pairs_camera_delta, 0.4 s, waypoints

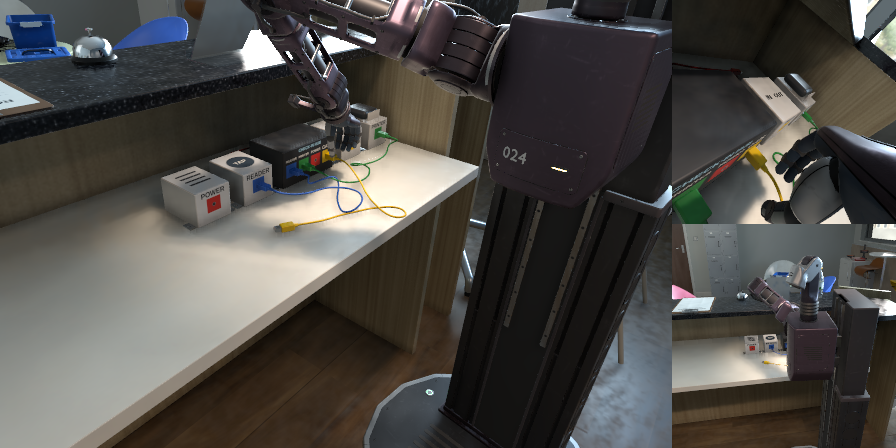R 0 -174 1135, -7 81 58, 42 -50 76, 28, tips 13 19 104, 17 59 105, 4 59 105, -11 59 102, -24 61 92. Base. Camera 1257, 4 -86 -51

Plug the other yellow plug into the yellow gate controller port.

position x=-73 y=+65 z=-140 rotation rx=-1.6 ry=-19.1 rz=-11.4 grip=-1 thumb thumb_x=+0 thumb_y=+1 thumb_z=+0 index index_x=+0 index_y=+1 index_z=+0 middle middle_x=+0 middle_y=+1 middle_z=+0 ring ring_x=+0 ring_y=+0 ring_z=+0 little little_x=+1 little_y=+0 little_z=+0 | base forward=+0 left=+0 turn_left=+0.0
